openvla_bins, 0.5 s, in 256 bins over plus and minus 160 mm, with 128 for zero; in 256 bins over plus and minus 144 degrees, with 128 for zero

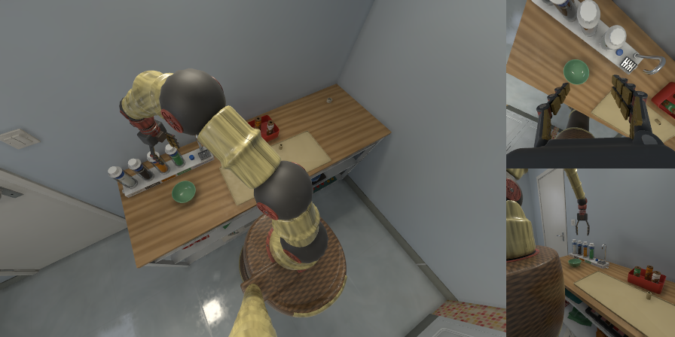R -393 -69 860, -1 47 88, 41 -81 43, 90. Base. Camera 1054, 1 -47 -88

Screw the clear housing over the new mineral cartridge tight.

done
